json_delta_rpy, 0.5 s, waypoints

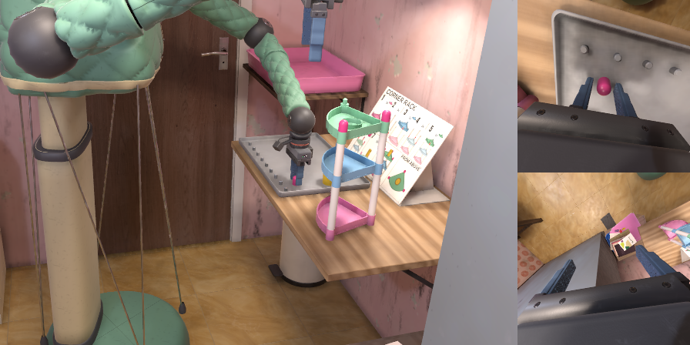R 524 -763 1463, 0 0 -100, 0 100 0, 110. L 618 38 825, 0 0 -100, -27 96 0, 38. Base. Camera 382 -1832 1712, 5 91 -42, 100 -3 5

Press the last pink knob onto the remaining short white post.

{"right": {"position": {"x": -0.1, "y": 0.0, "z": 0.1}}, "left": {"position": {"x": 0.2, "y": 0.4, "z": -3.1}, "rotation": {"roll": 0.1, "pitch": 0.0, "yaw": -0.5}, "grip": 0.00}}
